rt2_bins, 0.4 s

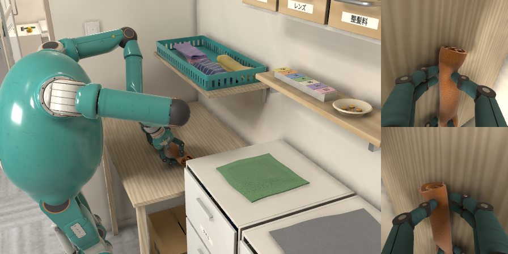R 422 -56 33, 48 3 -87, -87 1 -48, 25, tips 0 -23 146, 12 19 147, -12 19 147. L 420 98 33, 48 -3 -88, 88 1 48, 24, tips 0 21 146, 12 -19 147, -12 -20 147. Base. Camera -68 -1414 868, 34 83 -43, 92 -39 -3

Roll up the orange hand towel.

0 124 128 128 127 138 128 187 128 124 128 128 130 128 128 131 128 124 128 128 128 139 128 188 128 130 128 128 126 128 128 126 128 128 128 128
